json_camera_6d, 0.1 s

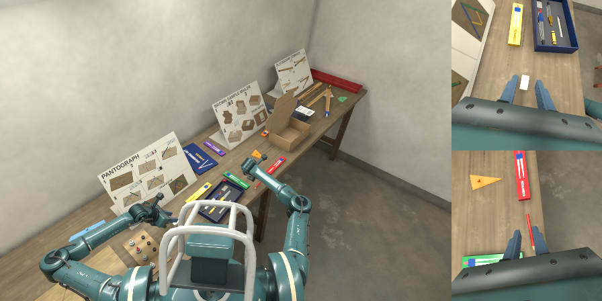R 173 139 1421, 32 33 89, 81 39 -44, 24. L -244 305 1237, 48 27 83, 68 48 -55, 36. Base. Camera 1112, 0 -75 -67
{"right": {"position": [0.173, 0.139, 1.421], "rotation": [0.494, -0.858, 0.142, 0.809, 0.394, -0.437], "gripper": 0.024}, "left": {"position": [-0.244, 0.305, 1.237], "rotation": [0.552, -0.832, -0.047, 0.680, 0.482, -0.553], "gripper": 0.036}, "base": [0.000, 0.000, 0.000]}

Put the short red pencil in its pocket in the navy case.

{"right": {"position": [0.177, 0.147, 1.433], "rotation": [0.497, -0.856, 0.140, 0.806, 0.396, -0.439], "gripper": 0.024}, "left": {"position": [-0.244, 0.305, 1.237], "rotation": [0.552, -0.832, -0.047, 0.680, 0.482, -0.553], "gripper": 0.036}, "base": [0.000, 0.000, 0.000]}
